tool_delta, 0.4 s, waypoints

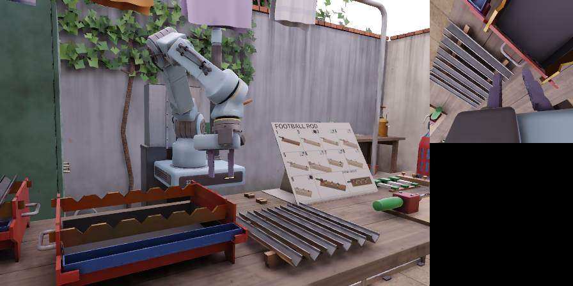R 33 134 644, 3 97 -23, -98 8 17, 33. Camera 295, 0 10 99, 100 -2 0

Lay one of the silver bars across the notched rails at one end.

R471424513509510451500
